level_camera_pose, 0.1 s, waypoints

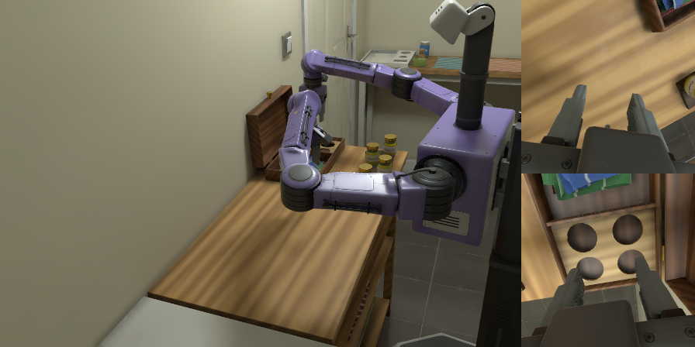R 151 683 1808, -4 100 -3, -92 -3 38, 60. L 100 681 1408, 4 98 22, 88 -14 45, 49. Base. Camera 1642, -3 45 89, 100 7 0
R538671702496600497408497538060 L525670602504598522588486545049 B500500500

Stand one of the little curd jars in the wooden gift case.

R541670707497600498408498538060 L525669595504598521589487545049
